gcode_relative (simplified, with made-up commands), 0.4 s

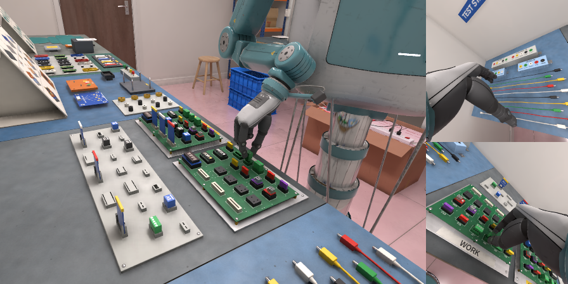R 257 -215 44, 1 -2 -100, 80 -60 2, 1, tips 16 34 125, 16 56 125, 6 45 63. L 491 113 307, 0 0 -100, -100 0 0, 96, tips 15 12 123, 21 -106 124, 4 -106 125. Base. Camera 801 -83 356, -82 -33 -47, -40 91 5

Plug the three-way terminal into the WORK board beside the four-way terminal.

T1 G91 G1 X-1.3 Y0.6 Z-0.1 A0.0 B0.0 C0.0 S0.0
T1 M100 (thumb) 0.5 0.6 -1.1
T1 M100 (index) 0.1 1.4 0.7
